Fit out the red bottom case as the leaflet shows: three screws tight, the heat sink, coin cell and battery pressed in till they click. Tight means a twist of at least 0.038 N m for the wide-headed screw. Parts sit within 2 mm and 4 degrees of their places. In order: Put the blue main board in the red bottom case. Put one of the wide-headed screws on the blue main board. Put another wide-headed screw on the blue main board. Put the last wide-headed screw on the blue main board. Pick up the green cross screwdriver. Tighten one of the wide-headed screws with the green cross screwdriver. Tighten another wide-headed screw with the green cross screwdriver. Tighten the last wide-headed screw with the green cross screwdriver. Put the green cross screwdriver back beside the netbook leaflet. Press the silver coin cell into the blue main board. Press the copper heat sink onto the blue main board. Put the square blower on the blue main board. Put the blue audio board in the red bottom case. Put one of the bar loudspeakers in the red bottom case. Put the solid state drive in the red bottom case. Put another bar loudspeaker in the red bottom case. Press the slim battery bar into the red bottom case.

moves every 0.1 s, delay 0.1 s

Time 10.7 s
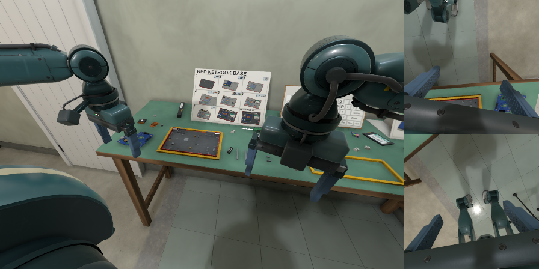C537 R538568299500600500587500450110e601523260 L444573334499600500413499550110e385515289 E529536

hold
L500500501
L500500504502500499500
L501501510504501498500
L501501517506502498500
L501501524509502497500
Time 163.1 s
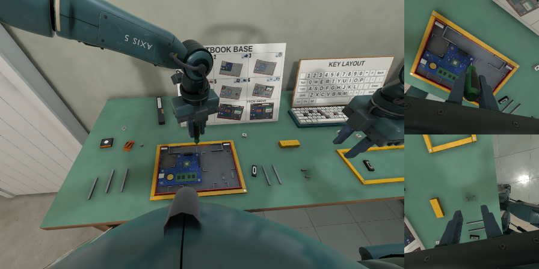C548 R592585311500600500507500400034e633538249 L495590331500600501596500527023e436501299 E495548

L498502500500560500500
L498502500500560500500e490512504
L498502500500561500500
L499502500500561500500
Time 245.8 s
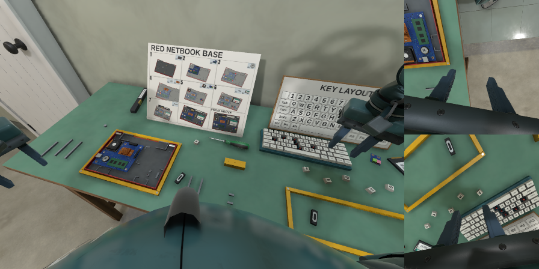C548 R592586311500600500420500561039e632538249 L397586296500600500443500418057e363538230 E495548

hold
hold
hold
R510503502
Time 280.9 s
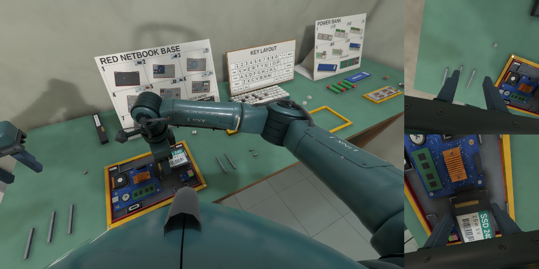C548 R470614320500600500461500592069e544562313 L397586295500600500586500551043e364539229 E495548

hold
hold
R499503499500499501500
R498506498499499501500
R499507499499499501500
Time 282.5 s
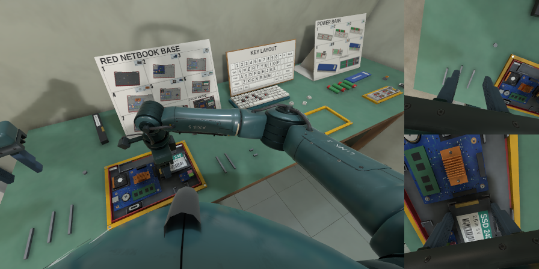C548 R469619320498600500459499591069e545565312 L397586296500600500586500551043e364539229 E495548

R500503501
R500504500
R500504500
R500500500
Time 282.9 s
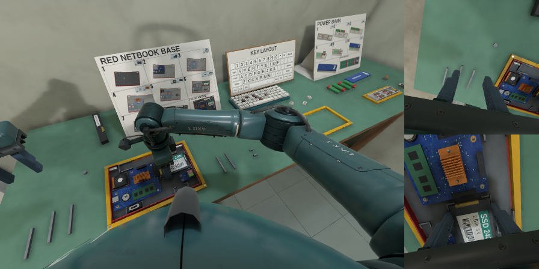C548 R469620320498600500459499591069e544565312 L397586296500600500586500551043e364539229 E495548

hold
hold
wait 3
R500500500500500500510
R500500500500500500505
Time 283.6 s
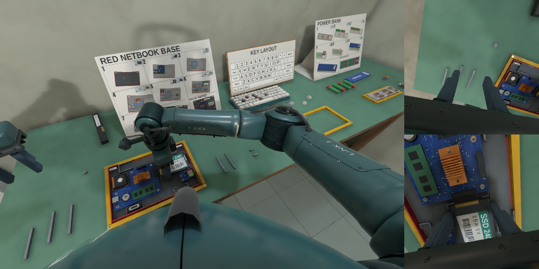C548 R469620320498600500459499591069e545565312 L397586295500600500586500551043e364539229 E495548

hold
hold
hold
hold
R500491500
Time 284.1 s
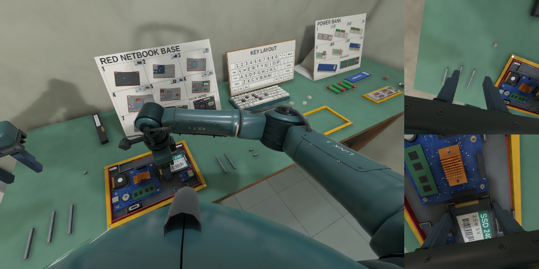C548 R469620320498600500459499591074e545565312 L397586296500600500586500551043e364539229 E495548

R500480500
R501468500
R505463501
R520468506500501500500
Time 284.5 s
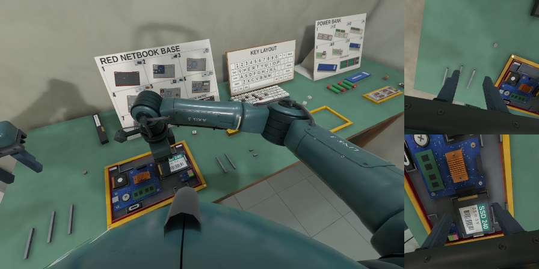C548 R469610320498600500459499591074e545562313 L397586296500600500586500551043e364539229 E495548

R537479511500502500483
R550490515500503500500
R555497517500503500500
R557501517499503499500
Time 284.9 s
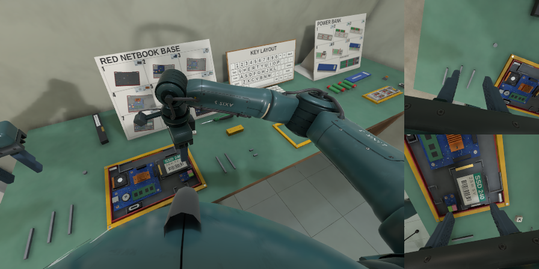C548 R486602325498600501462499593061e558558315 L397586295500600500586500551043e364539229 E495548

R558501517499503499500
R558501517500503499500
R558500517500503500500
R558500518500503500500
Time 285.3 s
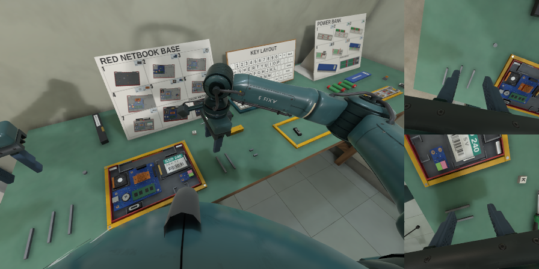C548 R512602332499600500467499594057e581557311 L397586295500600500586500551043e364539229 E495548

R558500518500503499500
R558500518500503499500
R558500517500503499500
R557500517500503500500
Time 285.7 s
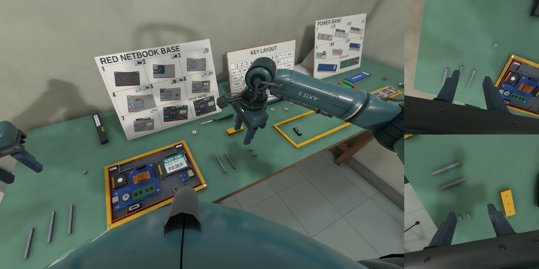C548 R537602339499600500471499596057e599555301 L397586296500600500586500551043e364539229 E495548

R557500518500503500500
R558501518500503499500
R558501518500503499500
R558500517500503500500
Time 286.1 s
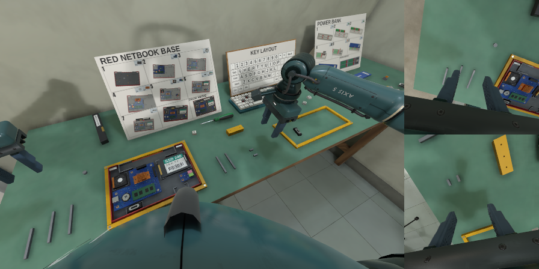C548 R562603347499600500475500597057e611553292 L397586295500600500586500551043e364539229 E495548

R558500517500503500500
R557500517500503499500
R555501517501503499500
R546505515501503499500
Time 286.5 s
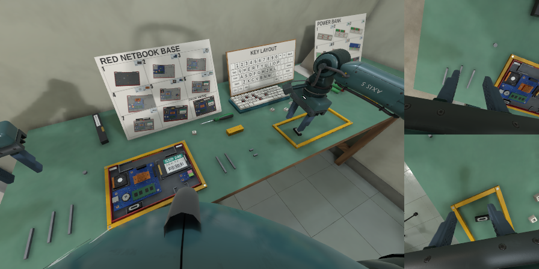C548 R587603354499600499479500598057e617551285 L397586295500600500586500551043e364539229 E495548

R535512511
R520517506
R508518502
R501511501
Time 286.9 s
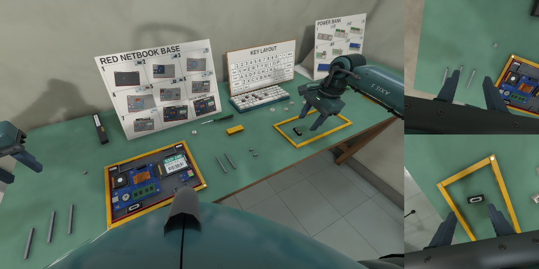C549 R600608357500600500481500598057e618551284 L397586295500600500586500551043e364539229 E495548

hold
R500500500
Re501496500
hold
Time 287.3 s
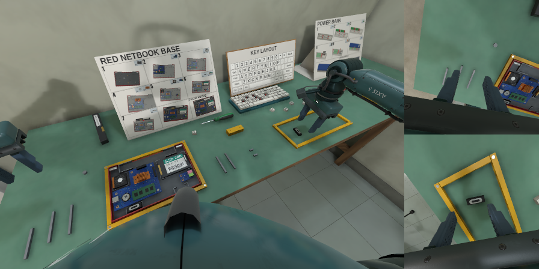C548 R600610357500600500481500598057e618552284 L397586296500600500586500551043e364539229 E495548

hold
R498507503500501500500
R496514506
R496519506499501501500
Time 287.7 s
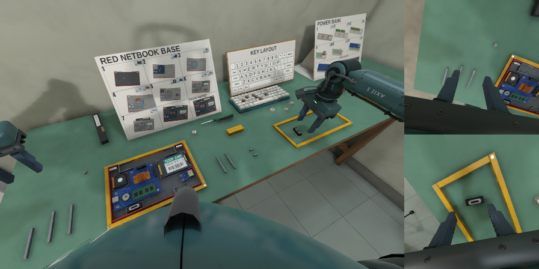C548 R600612358500600500482500598057e617551285 L397586296500600500586500551043e364539229 E495548

R497519504
R499517502500501500500
R500515501
R500509500
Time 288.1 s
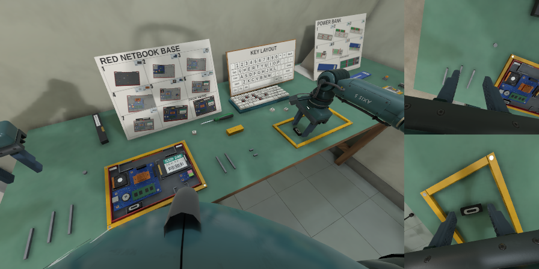C548 R599619360499600499483500599057e615555287 L397586296500600500586500551043e364539229 E495548

hold
hold
R500499500500500500494
hold
R500500500500500500494
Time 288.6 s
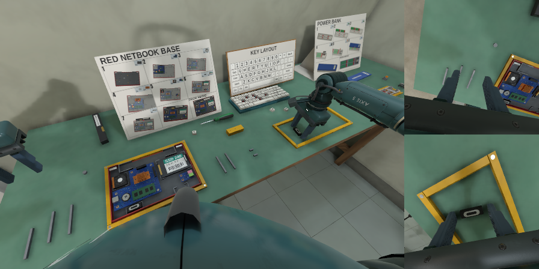C548 R599621360500600500483500599053e615555287 L397586296500600500586500551043e364539229 E495548

hold
R500500500500500500494
hold
R500500500500500500494
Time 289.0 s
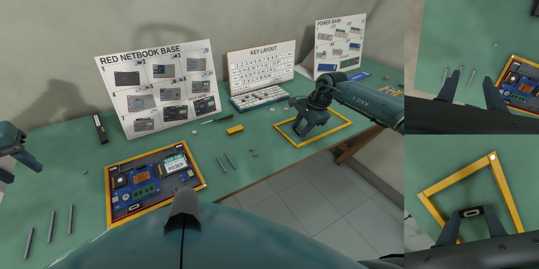C548 R599621360500600500483500599041e615555287 L397586296500600500586500551043e364539229 E495548

hold
hold
hold
R500489500500500500494
R498478499500499500500
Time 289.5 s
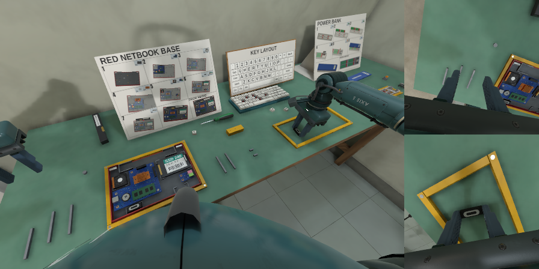C548 R599621360500600500483500599039e615555287 L397586296500600500586500551043e364539229 E495548

R489471494500495500500
R477471488500489500500
R462481480500482500500
R449494473500477500500
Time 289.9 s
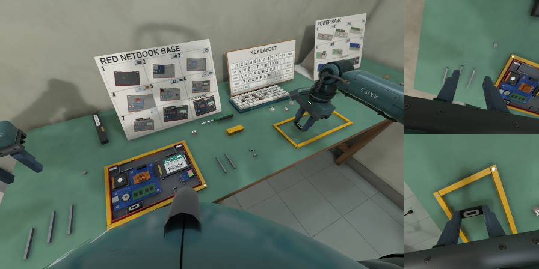C548 R594610357500600500475500597039e617552286 L397586295500600500586500551043e364539229 E495548

R443501470499474500500
R443501469499474500500
R443501469500474500500
R442501470500474500500
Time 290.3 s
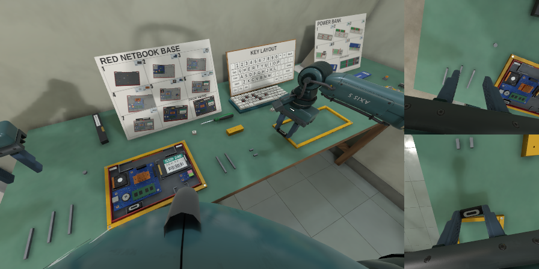C548 R571608345500600500442500582039e616553286 L397586295500600500586500551043e364539229 E495548

R442501470499474500500e483504518
R443501470499474500500
R443500470500474500500
R443500470500474500500
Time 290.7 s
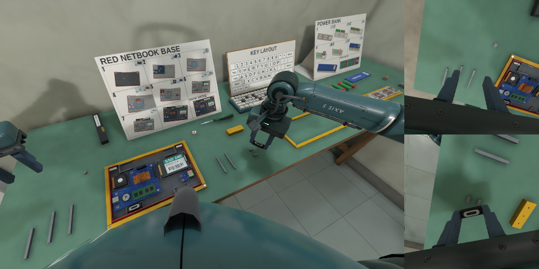C548 R546609333501600500415501553039e609555293 L397586296500600500586500551043e364539229 E495548

R443500470500474500500
R443501470499474501500
R443500470499474501500
R443500470500474500500
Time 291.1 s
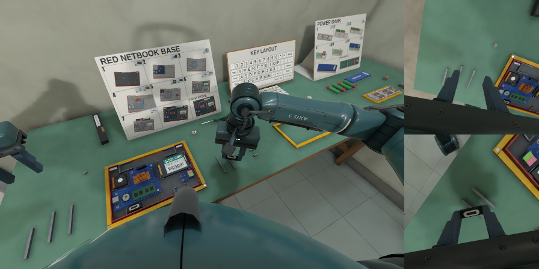C548 R521609320500600500401501516039e594559304 L397586295500600500586500551043e364539229 E495548

R443500470500474500500
R445501471500474500500
R451504474500477501500
R459508479500480501500
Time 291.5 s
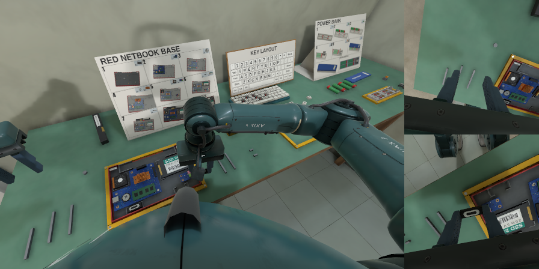C548 R496609307501600500403501477039e570561312 L397586295500600500586500551043e364539229 E495548

R475514487500488501500
R490517494
R498512499
hold
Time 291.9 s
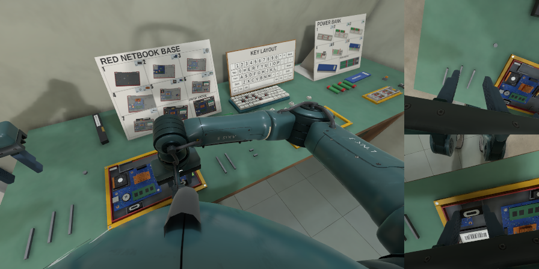C548 R484614301500600500409500459039e558564313 L397586296500600500586500551043e364539229 E495548

hold
hold
R500503501499501499500
R499506502
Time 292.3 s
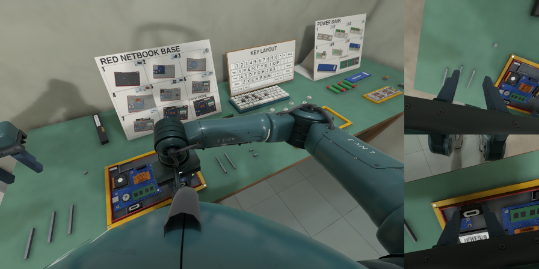C548 R484615301500600500409500459039e558565313 L397586296500600500586500551043e364539229 E495548

R499507501
R500506500
R500504500
hold
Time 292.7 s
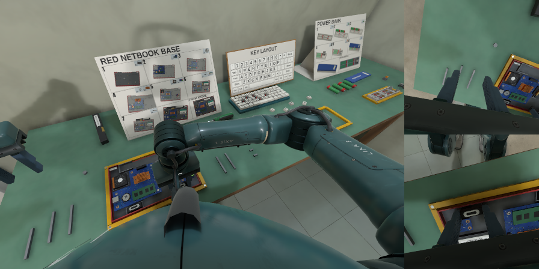C548 R484618302501600499408501460039e558566312 L397586296500600500586500551043e364539229 E495548

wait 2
R500500499
R500501499501500501500
R500502499
R501503500501501501500
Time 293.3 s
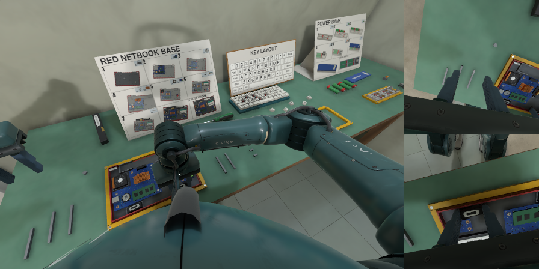C548 R484619301500600500408500460039e558566312 L397586295500600500586500551043e364539229 E495548

R500504500
R500504500500500500500
R500504500
R500504500
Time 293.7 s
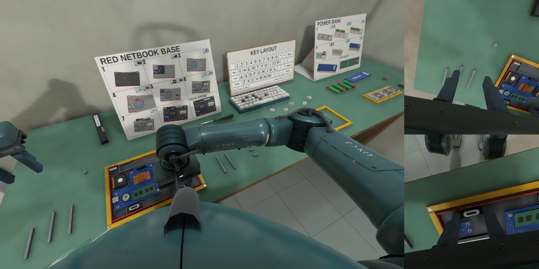C548 R484620301500600501408500461039e558567312 L397586296500600500586500551043e364539229 E495548

R500500500
hold
hold
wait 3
R500500500500500500510
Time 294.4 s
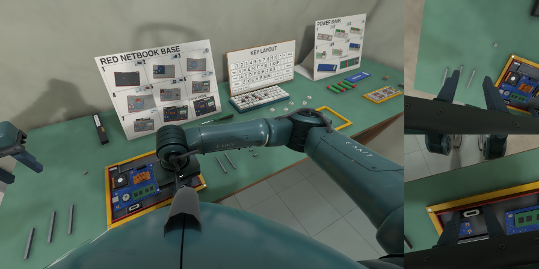C548 R484620301500600500408500460039e558567312 L397586295500600500586500551043e364539229 E495548

R500500500500500500504
hold
hold
hold
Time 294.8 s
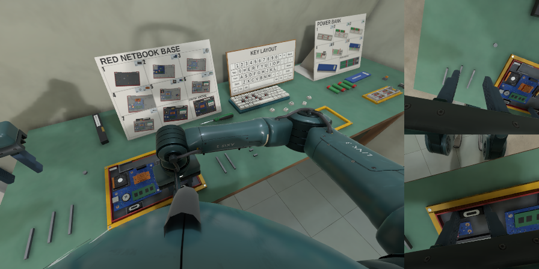C548 R484620301500600500408500460043e558567312 L397586296500600500586500551043e364539229 E495548

hold
R500490500 L499502508
R501479500 L498504519
R503469501 L497507532
R509464501 L497510543500499500500
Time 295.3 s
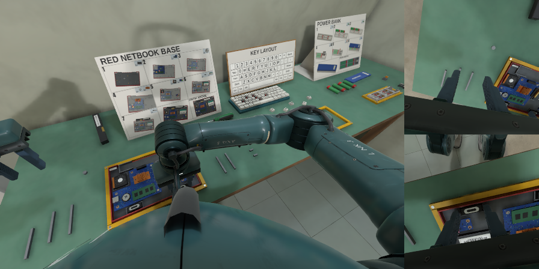C548 R484616301500600500408500460043e558565313 L396587299500600500586500551043e364537233 E495548

R526468502 L497512550
R543477504 L496512554501499500500
R554485505 L496512556501499500500e515487550
R559489505 L496512556
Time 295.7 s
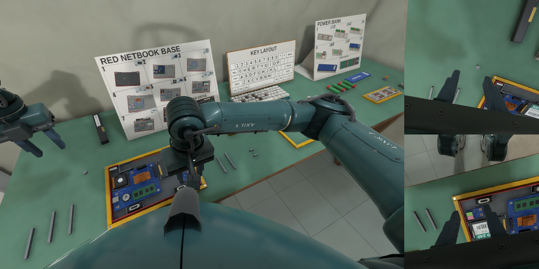C548 R495603302499600501408500461043e568559314 L395592320501600499585500552043e367531251 E495548

R561491505 L495511556501499501500
R561491505 L495512556
R561491505 L496513556501499500500
R561491505 L496513555501499500500
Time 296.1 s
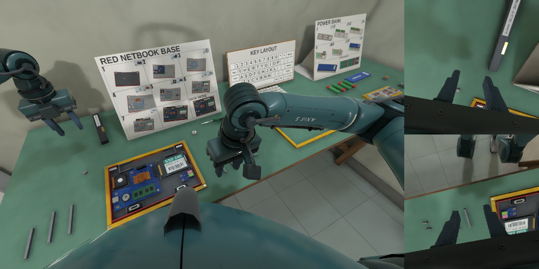C548 R520598304499600501408499461043e595555305 L392597344500600499585501553043e376529273 E495548

R561491505 L496513549501499500500
R561491505 L497514539
R561491505 L498516524
R560490505 L499516511
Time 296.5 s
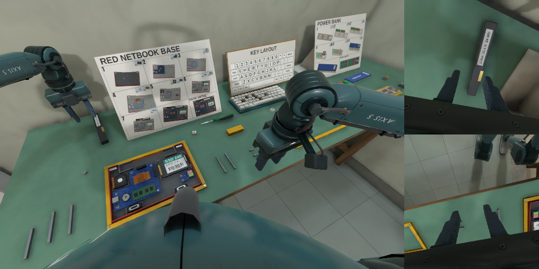C549 R546594306499600500408499461043e618549284 L391603364500600499584500554043e392536291 E495548

R560490505 L499510504
R560491505
R557491505
R551492505
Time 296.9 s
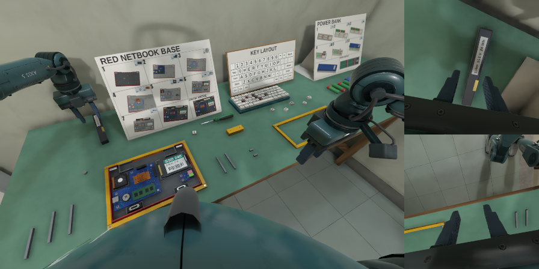C548 R573589308499600500408499461043e630541260 L391607367500600500584500554043e396539294 E495548

R539493504
R526496502
R513498501
hold
